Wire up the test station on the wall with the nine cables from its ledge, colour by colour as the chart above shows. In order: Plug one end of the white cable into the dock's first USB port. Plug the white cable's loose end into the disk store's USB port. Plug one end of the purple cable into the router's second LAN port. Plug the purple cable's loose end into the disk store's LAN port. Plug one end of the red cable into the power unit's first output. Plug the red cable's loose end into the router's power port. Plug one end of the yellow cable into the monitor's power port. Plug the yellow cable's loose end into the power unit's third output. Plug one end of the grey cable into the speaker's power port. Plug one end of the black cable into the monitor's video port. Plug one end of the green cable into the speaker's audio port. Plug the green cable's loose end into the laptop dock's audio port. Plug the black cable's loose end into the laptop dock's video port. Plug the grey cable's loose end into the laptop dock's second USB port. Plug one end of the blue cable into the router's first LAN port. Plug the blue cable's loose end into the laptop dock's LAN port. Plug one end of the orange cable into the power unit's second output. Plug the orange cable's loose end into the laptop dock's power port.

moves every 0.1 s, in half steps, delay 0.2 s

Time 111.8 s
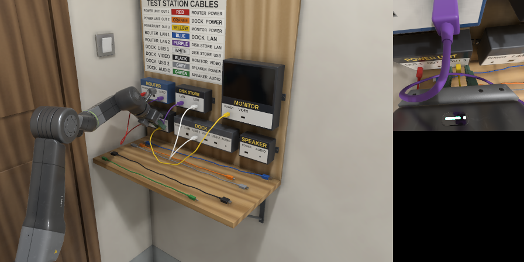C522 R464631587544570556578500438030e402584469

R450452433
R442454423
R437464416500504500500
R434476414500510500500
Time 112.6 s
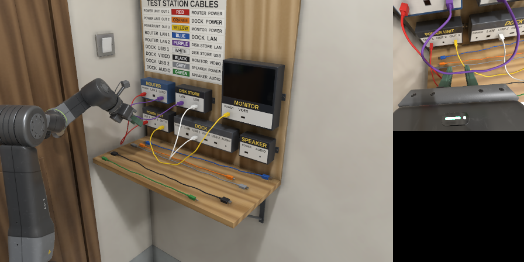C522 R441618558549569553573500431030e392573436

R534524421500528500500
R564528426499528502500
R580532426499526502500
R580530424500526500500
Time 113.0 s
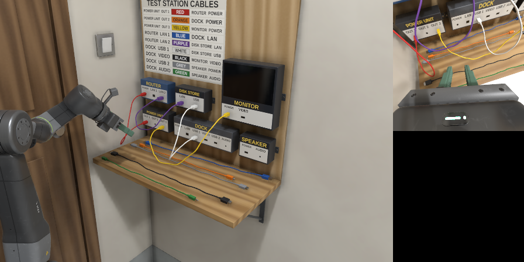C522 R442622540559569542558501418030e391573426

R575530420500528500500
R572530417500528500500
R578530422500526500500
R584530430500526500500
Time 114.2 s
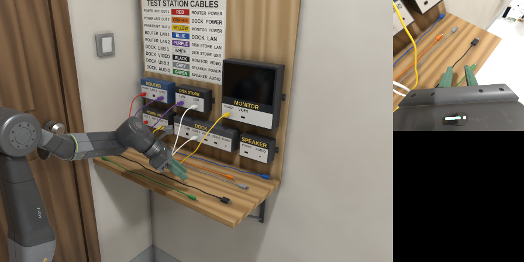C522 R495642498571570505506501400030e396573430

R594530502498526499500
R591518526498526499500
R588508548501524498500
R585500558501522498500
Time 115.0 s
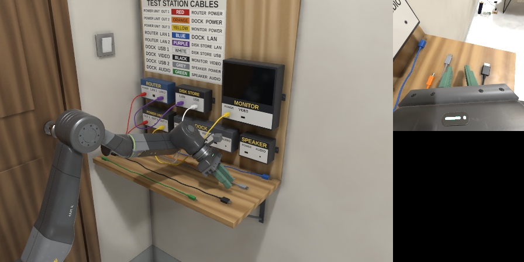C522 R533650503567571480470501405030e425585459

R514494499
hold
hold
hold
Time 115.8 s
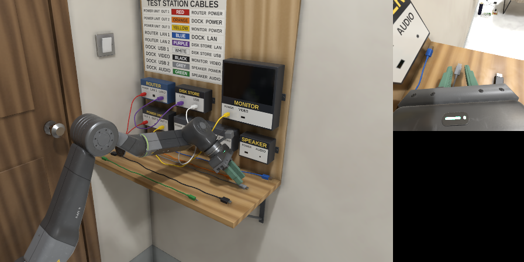C522 R541649506567571479469501405030e431589463

R502514501
R504518498
R505516497497502500500
R505512497
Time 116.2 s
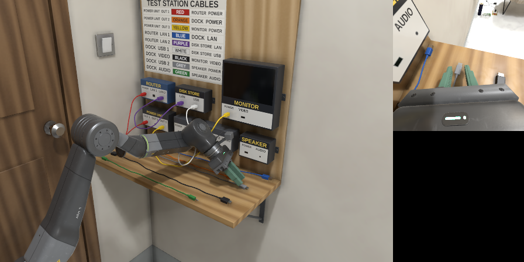C522 R541651506568570479469501405030e432589464

R504508498500500500500
R503504497
hold
hold
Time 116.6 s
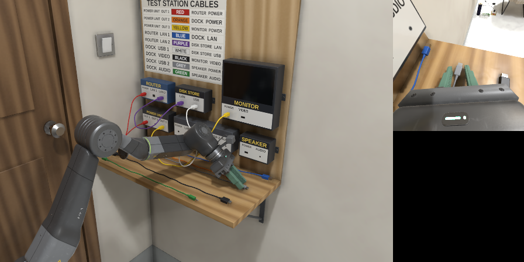C522 R543655506567570477468500405030e434591465

R498498499500500500470
hold
hold
hold
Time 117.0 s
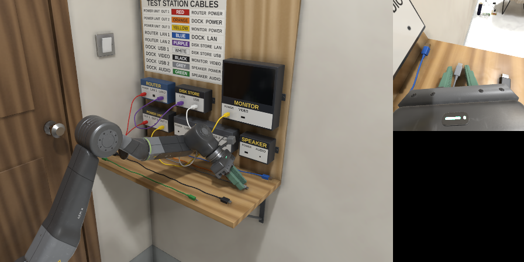C522 R543655506567570477468500405030e434591465

hold
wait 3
R496490499500498500500
R488478495500496500500
R473466482501490498500
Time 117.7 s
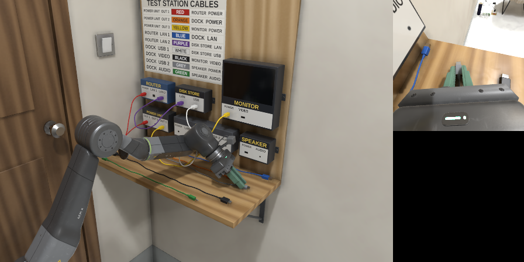C522 R543654506567570478469500405015e433590465

R458462469501482498500
R444464451500474500500
R438470441499468502500
R438470441500464500500
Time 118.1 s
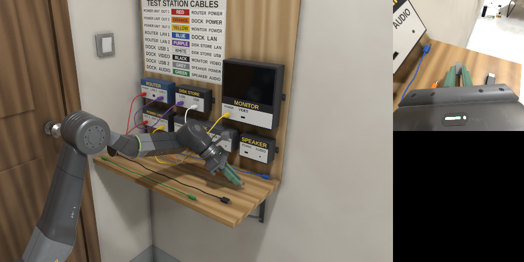C522 R536648501570570485479500402015e427585458

R444470451500464500500
R458464472499464502500
R475460492499464502500
R494464513502464501500
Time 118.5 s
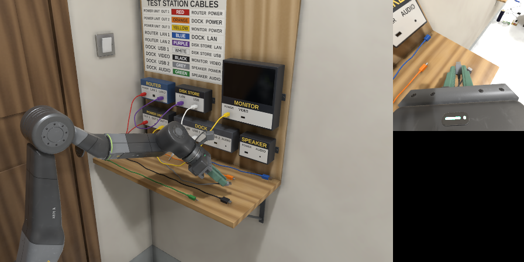C522 R524641490571570503505500400015e411576441

R508472528500464500500
R521482540500464500500
R527488545500464500500
R530492548500462500500
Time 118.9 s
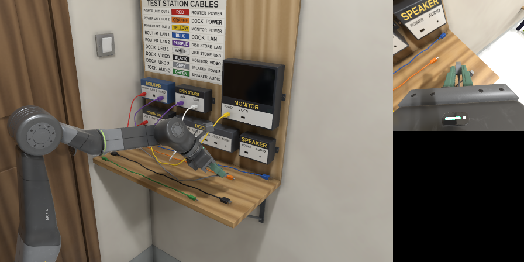C522 R524634495567570525535500406015e407574436

R529492546500462500500
R529492546500464500500
R529490546500464500500
R530490548501464498500
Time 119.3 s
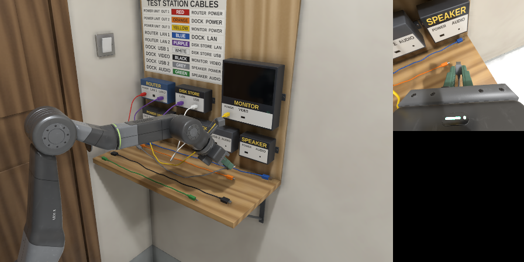C522 R530633504559571540556500417015e413576439

R533492547501466498500
R532494546500474500500
R530494542500484500500
R522494530
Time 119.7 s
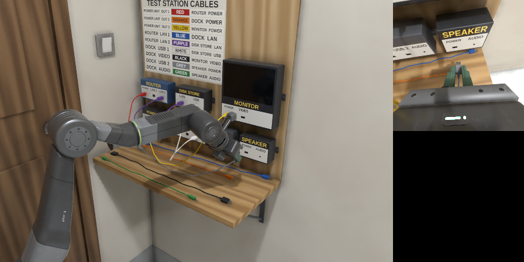C522 R538632515546571554576500436015e427581446

R513496519501498498500
hold
hold
R498498499
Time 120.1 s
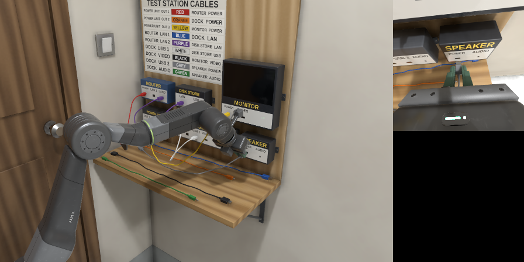C522 R542631520544570556579500438015e431584449

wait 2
R500498503497500500500
R503498505
R505500510496500502500
R505498510
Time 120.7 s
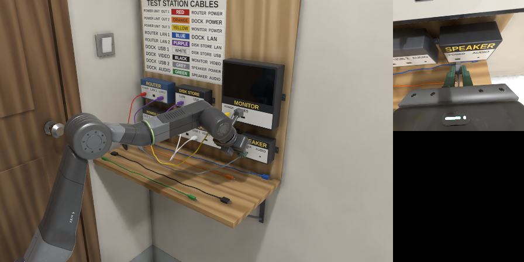C522 R542631521544571555579499438015e431584450

R505498510
R505498507
R506500511
R509500514
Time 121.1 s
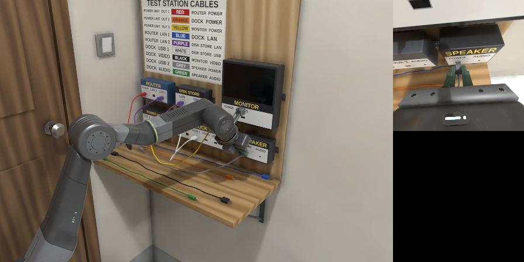C522 R544631522543572554579499438015e434586452

R511500512
R511500515
R514500517
R511500515
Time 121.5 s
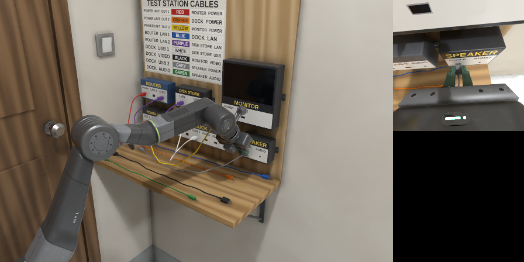C522 R545631524543573554579499438015e436587453

R500500500
hold
R500500500501500498500
hold
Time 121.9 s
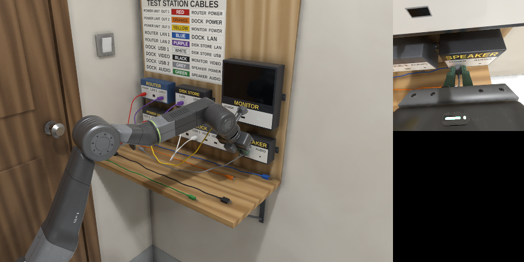C522 R545631524543572554579499438015e435587453

hold
hold
R498498499
hold
hold
hold
R498498499500500500516
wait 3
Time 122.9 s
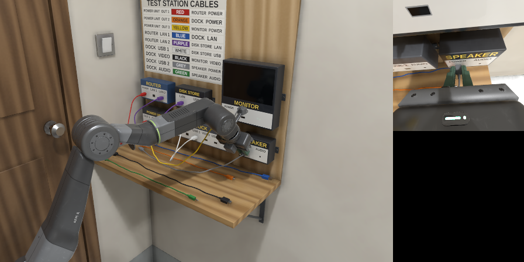C522 R545631524543572554579499438015e435587453

R497496497
R491488492
R483478480501500498500
R471464464
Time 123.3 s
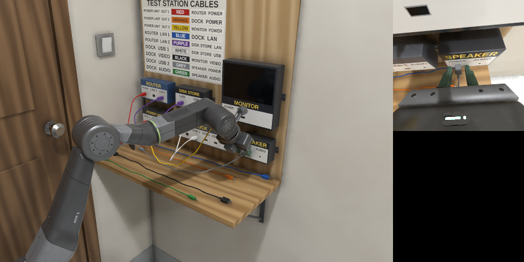C522 R545631524543572554579499438031e435587453

R458456448
R447452436
R442458426500502500500
R438468422500504500500
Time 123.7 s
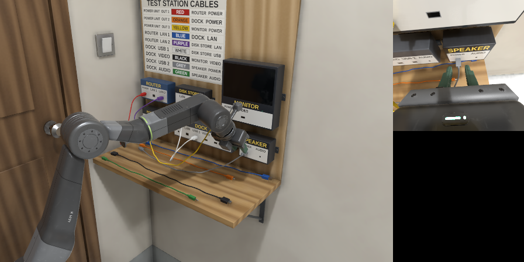C522 R538623515543572555579499438031e425580444

R436480421500506500500
R435494422500510500500
R434510429500514500500
R432526444500516500500
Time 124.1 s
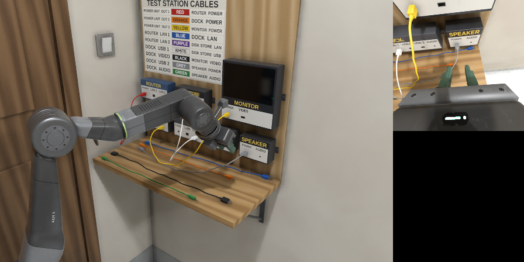C522 R526618500545571554577499436031e413575435

R428542461500516500500
R423556478500518500500
R424564490500518500500
R426568494502516501500
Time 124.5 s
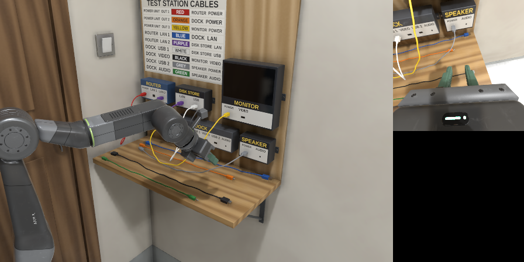C522 R509624487552571548568499427031e392572423

R436566497502514501500
R458564506500514500500
R486560517500510500500
R512548523500506500500
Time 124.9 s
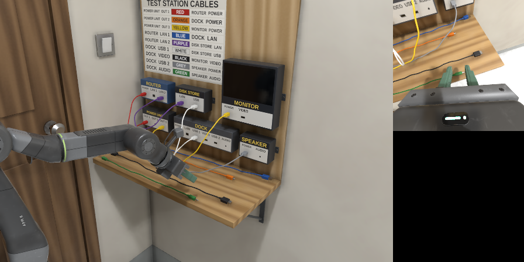C522 R495639487558570542559500419031e385573417

R526536525
R522522517
R513510509
hold
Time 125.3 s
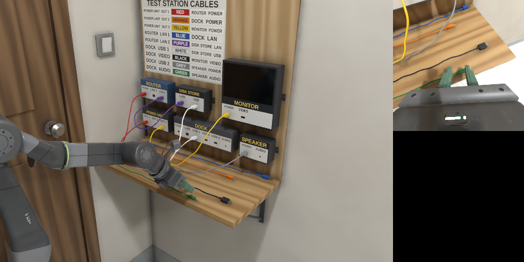C522 R497649492559570539555500417031e391572423

R502500501
hold
hold
hold
hold
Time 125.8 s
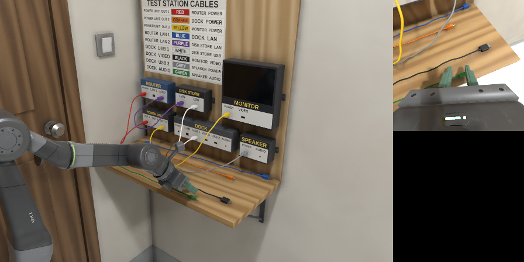C522 R499649492559570540555500417031e392573424

hold
hold
R499500502
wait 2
R504498498500506500503
R511496496500512500500
R521496494500522500500
R528494492500530500500
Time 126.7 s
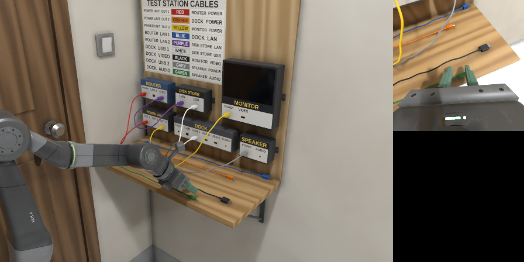C522 R499649492560570538553500415031e393573424

R532492491500534500500
R533490489500536500500
R533494489500538500500
R535494490501538498500
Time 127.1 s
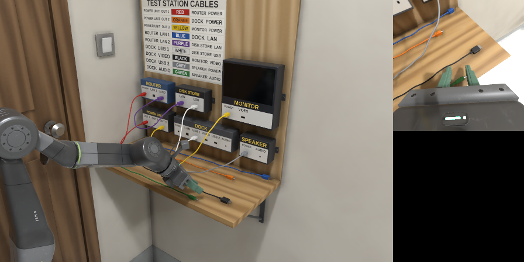C522 R504648491566570526536500407034e396573427

R535498490500536500500
R533500489500536500500
R533504489500538500500
R533506489500538500500
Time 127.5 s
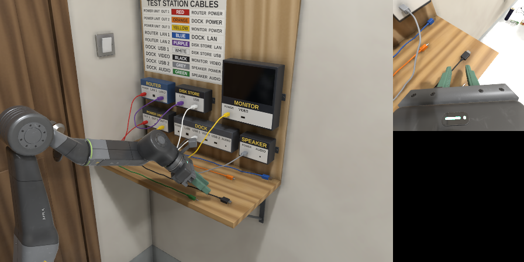C522 R513647488571571504506500400034e404574435

R530506489500536500500
R528504490498532499500
R521502491498524499500
R512502495500516500500
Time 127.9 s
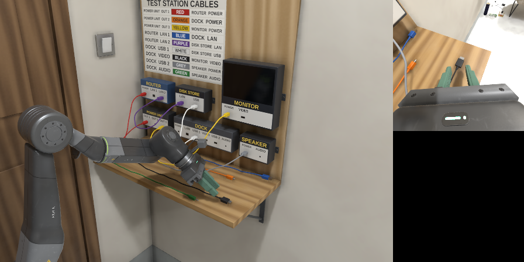C522 R519648486569571487481501402034e410576442

R505500497
hold
hold
hold
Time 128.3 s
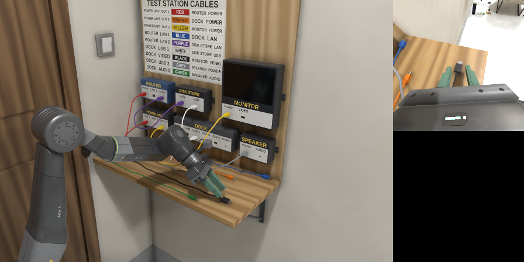C522 R522649485567571478468500405034e415578446

hold
R501502498
R505508497
R508516497
R511520496500498500500
R510518495
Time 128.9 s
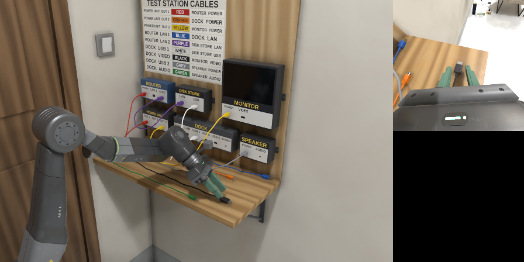C522 R523650485567571478469500405034e416578446

R507514495
R504508498
R503504500
hold
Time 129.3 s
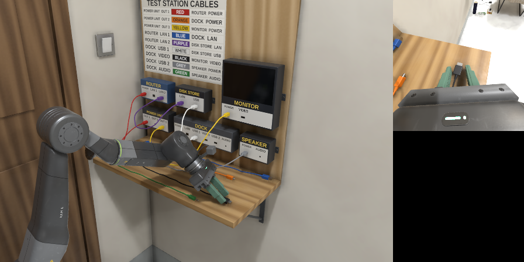C522 R525654484567571478469500405034e417579447

hold
R498498499498500499466
hold
hold
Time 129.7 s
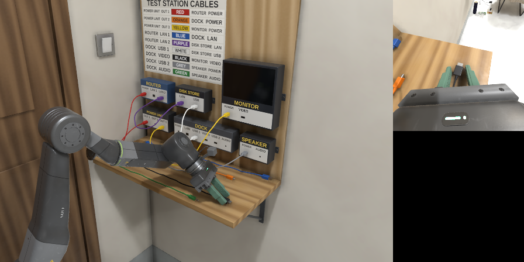C522 R526655484567571479470500405034e418579447

hold
hold
hold
hold
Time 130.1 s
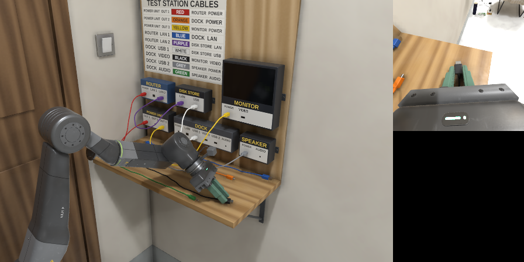C522 R526655484568570478470500405019e418579448

hold
R496486499
R493470499
R489442501502498501500
R486420501500496500500
R483400498501496498500
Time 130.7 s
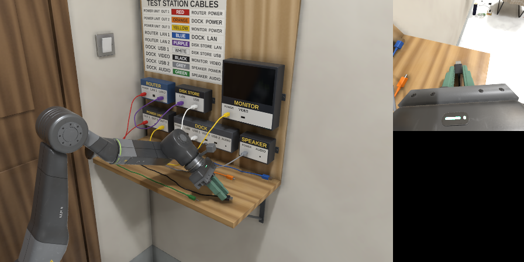C522 R525648484567571479470500405019e416578446

R484392497500496500500
R485388495500496500500
R485390495500494500500
R485392495500494500500
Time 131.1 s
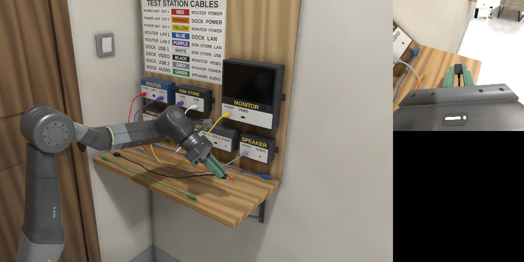C522 R522626484568571481473500404019e409575440

R489396498500492500500
R494416510500488500500
R500436521498480499500
R508464536498472499500
